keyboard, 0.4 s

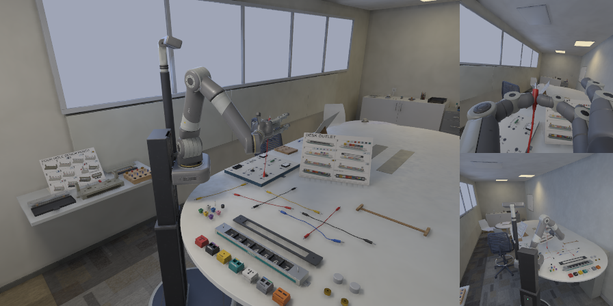R 203 358 1445, 40 -16 90, 90 -9 -42, 4, tips 0 -16 159, 30 94 176, 0 11 161, -30 94 176. Base. Camera 798, -1 35 94, 100 2 0

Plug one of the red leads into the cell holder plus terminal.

> x4
